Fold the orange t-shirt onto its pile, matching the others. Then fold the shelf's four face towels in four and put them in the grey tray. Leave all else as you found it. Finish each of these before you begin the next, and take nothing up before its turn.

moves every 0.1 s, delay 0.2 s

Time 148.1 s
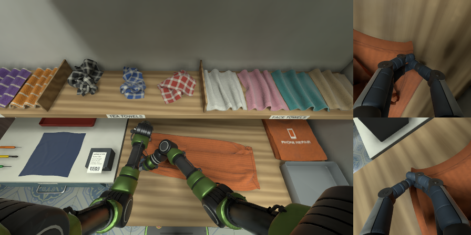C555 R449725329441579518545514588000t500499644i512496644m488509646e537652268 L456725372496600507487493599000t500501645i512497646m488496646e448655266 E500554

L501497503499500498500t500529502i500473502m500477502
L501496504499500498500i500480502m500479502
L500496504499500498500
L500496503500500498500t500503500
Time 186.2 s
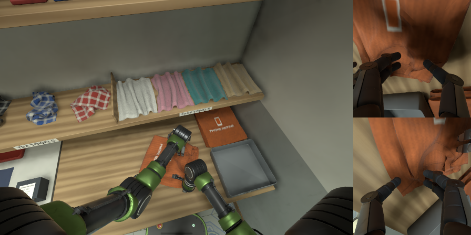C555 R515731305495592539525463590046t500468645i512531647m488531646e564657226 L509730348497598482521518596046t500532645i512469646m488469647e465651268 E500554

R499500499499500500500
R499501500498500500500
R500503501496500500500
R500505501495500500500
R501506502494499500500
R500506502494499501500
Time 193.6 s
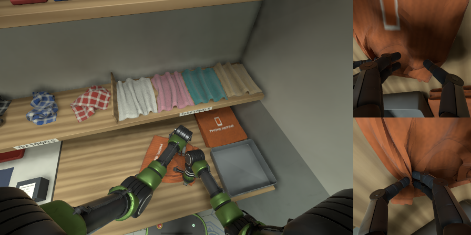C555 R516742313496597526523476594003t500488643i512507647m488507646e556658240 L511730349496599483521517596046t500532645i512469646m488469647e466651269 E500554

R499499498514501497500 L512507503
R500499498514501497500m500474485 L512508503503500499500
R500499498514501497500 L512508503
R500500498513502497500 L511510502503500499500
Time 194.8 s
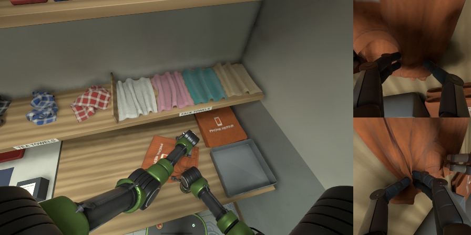C555 R516741313504582558523443579002t500488642i512507647m488508646e565657228 L521739351498599490521510597046t500532645i512469646m488469647e473647275 E500554

hold
hold
hold
Lt500500501
hold
R500501499
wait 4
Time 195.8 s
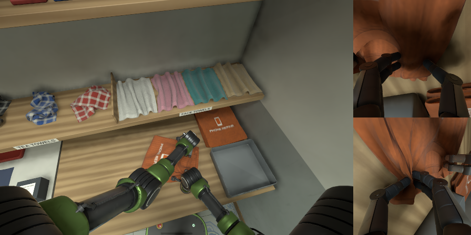C555 R516742312504581558523443579002t500489642i512507647m488508646e565657228 L521740351498600490521510597046t500532646i512469646m488469647e473647275 E500554

Lt500501499
hold
L500501499
L500502499
hold
L499502499
L499502499
L499503499
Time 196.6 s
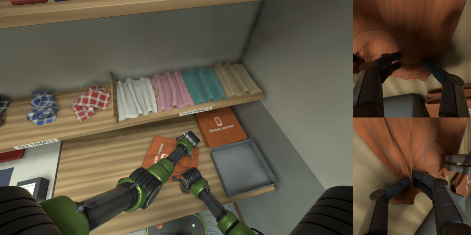C555 R516742312504581558523443579002t500489642i512507647m488508646e565657228 L521740351498600490521510597046t500532645i512469646m488469647e473647275 E500554

Lt500500501
hold
hold
L499502498
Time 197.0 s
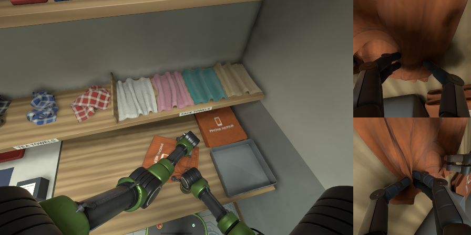C555 R516742312504581558523443579002t500489642i512507647m488508646e565657228 L521741351498600491521510597045t500532646i512469646m488469647e473646276 E500554

hold
hold
hold
hold
Lt500502500
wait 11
Lt500502501
hold
hold
hold
hold
hold
L499503498
hold
hold
L499503498
R500500500
hold
hold
hold
Lt500502500
L499503498t500495500i500505500m500505500
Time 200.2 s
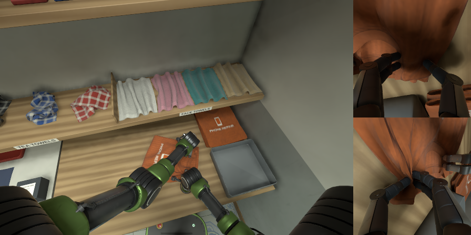C555 R516742313504581558523443579002t500489642i512507647m488508646e565657228 L521741351498600491521509597046t500532646i512469646m488469647e473646276 E500554

L499504497
L499504496m500505500
L498503495t500495500i500505500m500505500
L498503494t500495500i500505500m500505500
L498504493i500505500m500505500
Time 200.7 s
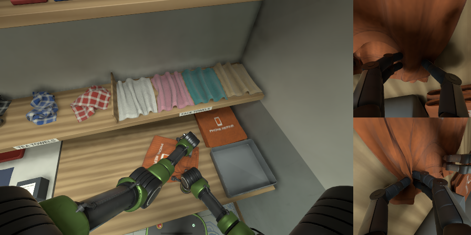C555 R516742313504581558523443579002t500489642i512507647m488508646e565657228 L521741351498600491521509597037t500528645i512474646m488474647e473646275 E500554

L498504493t500495500i500505500m500505500
Li500505500m500505500
L498504494t500496500i500505500m500505500
L498504494t500496500i500505500m500505500
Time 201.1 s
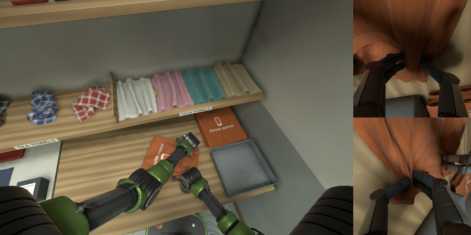C555 R516742313504581558523443579002t500489642i512507647m488508646e565657228 L521742350498600491521509597027t500524645i512479647m488479647e473647274 E500554

L497504493t500501500i500505500m500505500
L497504493i500505500m500505500
L497504493i500505500m500506500
L497504493i500506500m500506500
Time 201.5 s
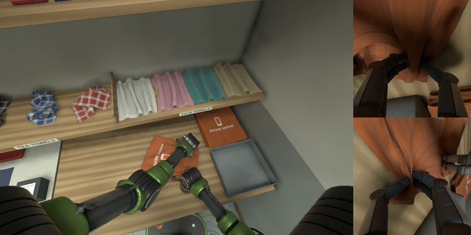C555 R516742313504581558523443579002t500489642i512507647m488508646e565657228 L521742349498600491521509597023t500524645i512484647m488484647e472648273 E500554

L497504493t500501501i500506500m500506500
L497504493i500506499m500507499
L497504493i500506499m500507499
Lt500499500i500506500m500507500
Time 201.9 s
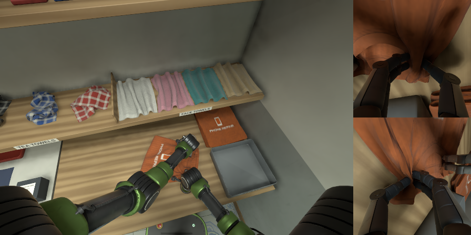C555 R516742313504581558523443579002t500489642i512507647m488508646e565657228 L521741348498600492521509597021t500527646i512489647m488489647e472648272 E500554

Li500505500m500506500
L498504496t500499500i500506500m500507500
Li500507500
Lt500491498i500507497m500508496
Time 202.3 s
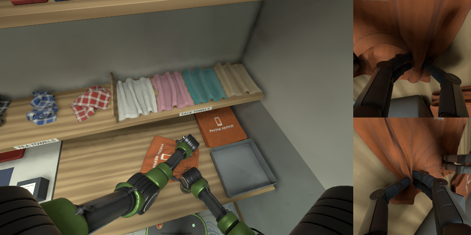C555 R516742313504581558523443579002t500489642i512507647m488508646e565657228 L520741348498600492521508597018t500529646i512494647m488495648e471649272 E500554

Lt500476492i500516491m500518490
Lt500464483i500524484m500526483
Lt500466483i500523485m500525484
Li500523485
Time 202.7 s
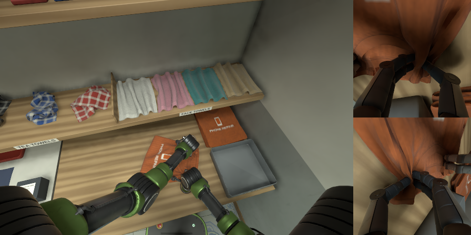C555 R516742313504581558523443579002t500489642i512507647m488508646e565657228 L520742347498600491521509597006t500523644i512500645m488499646e471649272 E500554

hold
Lt500470485
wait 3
R500498499501500500500 L499499498
R499495499 L498497498499499499500
R499491499502501500500 L498493499
R498488500503501500500 L497489499498500498500
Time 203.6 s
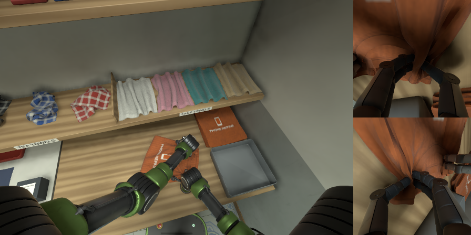C555 R516742313504581558523443579002t500489642i512507647m488508646e565657228 L520742347498600491521510597005t500522643i512500645m488500646e471649272 E500554

R497484500504501500500 L497484500498500497500
R496482499505500501500 L496481500498500497500
R496479499505500501500 L496479500498500497500
R497479499505501501500 L496479500498500497500
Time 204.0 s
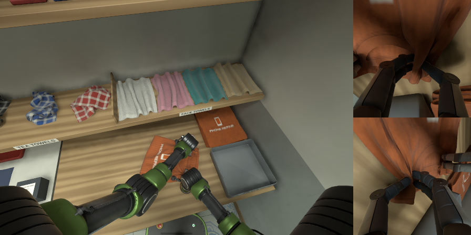C554 R517738318504579561524440577002t500489642i512507647m488508646e568657231 L521738352500599489521511597005t500522643i512500645m488500646e470650275 E500554

R497480499505501501500 L496480500497500497500
R497483499505501501500 L497482500
R497487500 L498486500498500498500
R498490500503500500500 L499490500
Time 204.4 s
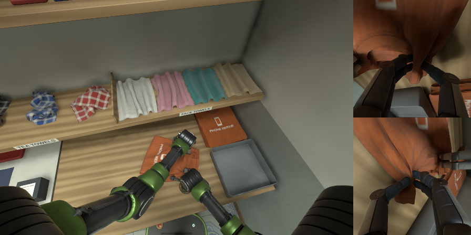C555 R515731313504576565525436573002t500489642i512507647m488508646e569656224 L518732347503599486521513597005t500522643i512500645m488500646e467651268 E500554

L499494499
R499496499501500500500 L499496499
hold
hold
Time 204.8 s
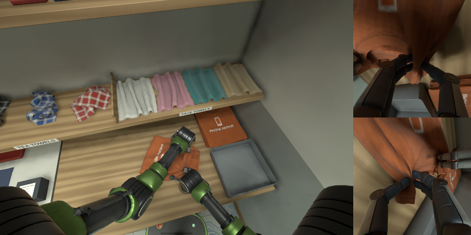C555 R514728313504574567525434571002t500489642i512507647m488508646e570656223 L518729347505599485522514597005t500522643i512500645m488500646e466651268 E500554

hold
R500500499
hold
L500500499
R500502499 L500501498
R500504498 L501503497
R501507498 L502505496500500501500
R501510498499500500500 L503508495501500502500
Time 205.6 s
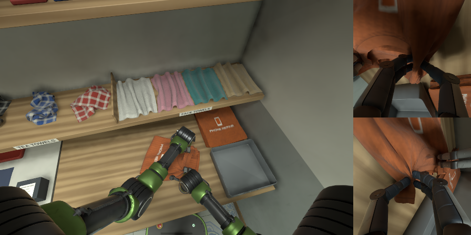C555 R514728313504574567526434571002t500489642i512507647m488508646e570656223 L518729347505599485522514597005t500522643i512500645m488500646e466651268 E500554

R502514498 L504510494
R503517498498499499500 L505512492501500503500
R503519498 L505513492501500503500
R503519498 L505514491501500503500
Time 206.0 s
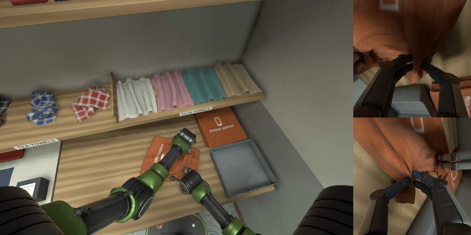C555 R515732313504575566526435572002t500489642i512507647m488508646e569656223 L519732346503599485522514597005t500522643i512500645m488500646e467651268 E500554

R503517498499500499500 L505513492501500503500
R502515498 L504511493
R501512499499500499500 L503508495501500502500
R501509499 L502506495
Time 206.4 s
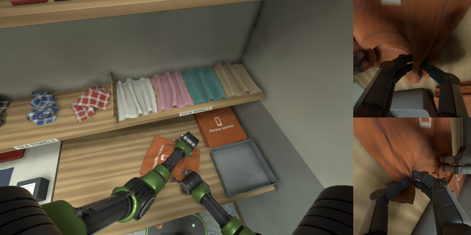C555 R516738312504575566524436573002t500489642i512507647m488508646e568657224 L521736343499599486521514597005t500522643i512500645m488500646e469651268 E500554

L501504496
R500503498
hold
R500501499
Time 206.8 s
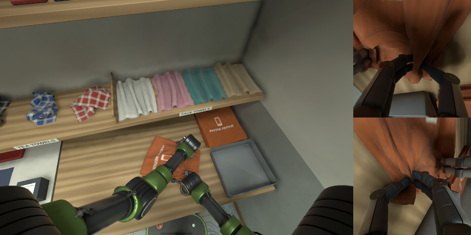C555 R516741312505576565524436573002t500489642i512507647m488508646e568657225 L521738342498599487521514597005t500522643i512500645m488500646e470650268 E500554

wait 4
L500499500i500522486
L501499501t500477491i500512492m500514491
L501499503t500494499i500490500m500491499
L501498504t500508502i500475501m500472501
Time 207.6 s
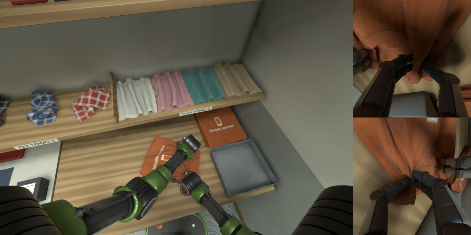C555 R516741312505576565524436573002t500489642i512507647m488508646e568657225 L522738342498599487521514597005t500522643i512500645m488500646e470650268 E500554

L501498505501500500500t500512502i500472501m500470500
L502498505t500515502i500473500m500474500
L502498505t500507501i500487500m500488500
L502498505501500500500i500496500m500497500
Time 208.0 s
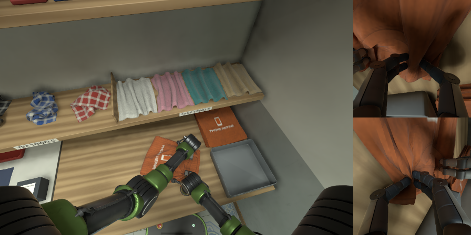C555 R516741312505576565524436573002t500489642i512507647m488508646e568657225 L522738343498599487521513597029t500526645i512481646m488479646e470650269 E500554

L501498505t500499500
L501498505501500500500m500502500
L501498505502500500500
L501498506
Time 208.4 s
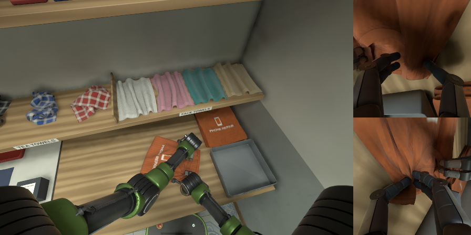C555 R516741312505576565524436573002t500489642i512507647m488508646e568657225 L523738346498599488521512597048t500533645i512468646m488468646e472649271 E500554

L501498505
L501497505501500500500
L501498504
L501498503
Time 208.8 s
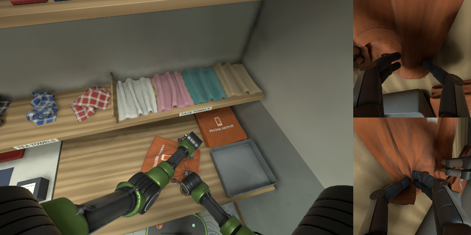C555 R516741312505576565524436573002t500489642i512507647m488508646e568657225 L523737348498599489521511597047t500532645i512469646m488469646e472648272 E500554

L500499502
hold
hold
hold
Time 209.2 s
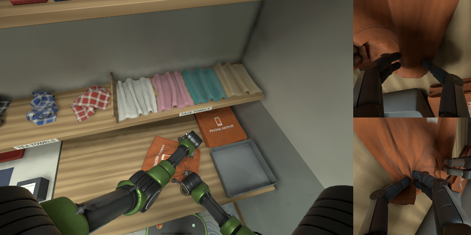C554 R518741318505576565524436573002t500489642i512507647m488508646e569657230 L525737354498599490521511597047t500532645i512469646m488469646e474648279 E500554

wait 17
L500499501t500504500i500496500m500496500
L501499503t500508500i500492500m500492500
L501499505
L501499507499500500500
L501499508498500501500
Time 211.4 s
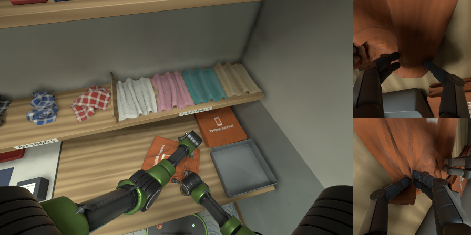C555 R516741312505576565524436573002t500489642i512507647m488508646e568657225 L524737350498599490521511597056t500537645i512464646m488464646e473647274 E500554

L502499509
L501500507498500501500
L501501505
L500504503499500500500
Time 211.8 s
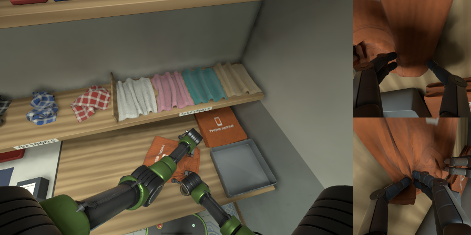C555 R516741312505576565524436573002t500489642i512507647m488508646e568657225 L524737352497599488521512597062t500540645i512461646m488461646e476644278 E500554

L500506502499500500500
L499509501
L500509500
L499509499
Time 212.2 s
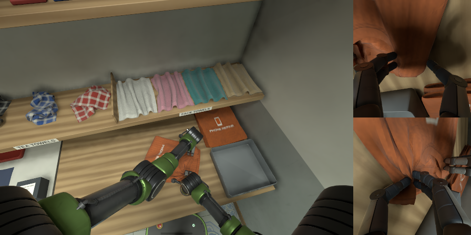C554 R517741317505576565524436573002t500489642i512507647m488508646e569657230 L526739359497599486521514597062t500540645i512461646m488461646e479642287 E500554

L500506499
L500504499
hold
hold
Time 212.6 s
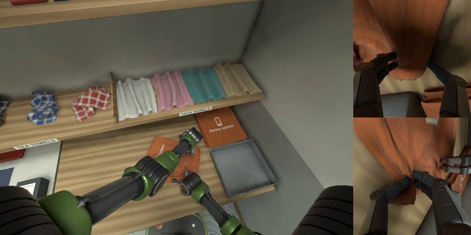C554 R517741317505576565524436573002t500489642i512507647m488508646e569657230 L526741359497599486521514597062t500540645i512461646m488461646e481640289 E500554

Li500500501m500500501
hold
Li500501501
Lm500501500
hold
Li500501500
L499500499
L499501499
L499502499
L499502499i500501499
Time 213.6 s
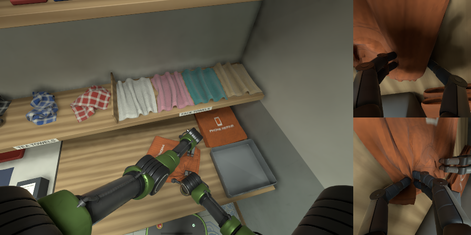C554 R518741318505576565524436573002t500489642i512507647m488508646e569657230 L526742359497599486521514597062t500540645i512461647m488461647e481639290 E500554

L499502499
hold
L499502499
hold
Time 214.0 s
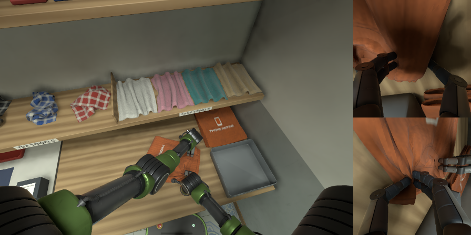C554 R518741317505576565524436573002t500489642i512507647m488508646e569657230 L526742359497599486521514597062t500540645i512461646m488461647e481639290 E500554

hold
L499502498
L499502498499500500500m500501499
Lt500502501
Li500501501
Lt500503501
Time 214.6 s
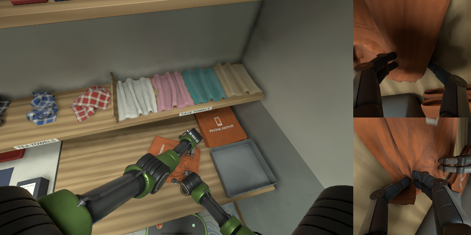C555 R516741312505576565524436573002t500489642i512507647m488508646e568657225 L525742354497599487521514597061t500539645i512461646m488461646e480638285 E500554

hold
hold
Lt500504501m500500501
hold
hold
Lt500505500i500500499
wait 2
Lt500505500
Lt500506500
hold
Lt500506501
hold
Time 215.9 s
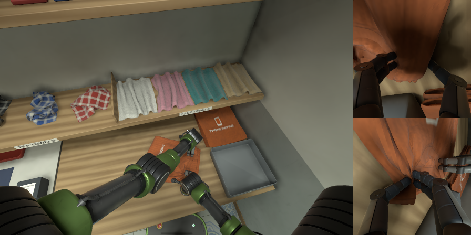C555 R516741312505576565524436573002t500489642i512507647m488508646e568657226 L525742354497599486521514597061t500540645i512461647m488461647e480638286 E500554

Lt500506501i500501501
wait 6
Lt500507500m500500499
Li500501499
hold
Lt500506501
Lm500500501
hold
Li500500501
hold
hold
hold
Lt500505501
Lt500505500i500500499
hold
Lm500500499
hold
hold
hold
hold
Li500501501m500500501
hold
hold
hold
Lt500504501
Lm500501500
